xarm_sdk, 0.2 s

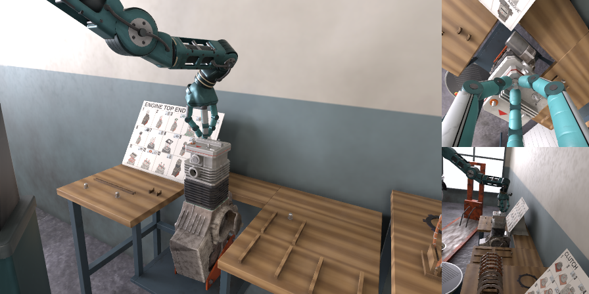R 344 -477 246, 5 -11 -99, -63 -78 5, 13, tips 0 -15 152, 13 7 153, -12 7 152. Base. Camera -464 -230 485, 89 -33 -32, -34 -94 4
arm.set_servo_cartesian([343.8, -477.1, 246.1, 177.0, -6.0, -38.7])
arm.set_gripper_position(74)
arm.move_thumb(0.0, -15.2, 151.8)
arm.move_index(12.8, 7.4, 152.9)
arm.move_middle(-12.2, 7.1, 152.5)
base.move(0.0, 0.0, 0.0)

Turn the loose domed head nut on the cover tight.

arm.set_servo_cartesian([345.1, -476.2, 247.1, 171.5, -6.8, -9.6])
arm.set_gripper_position(62)
arm.move_thumb(0.0, -14.6, 151.7)
arm.move_index(11.1, 6.0, 151.9)
arm.move_middle(-12.2, 7.5, 152.4)
base.move(-0.1, 0.0, 0.0)
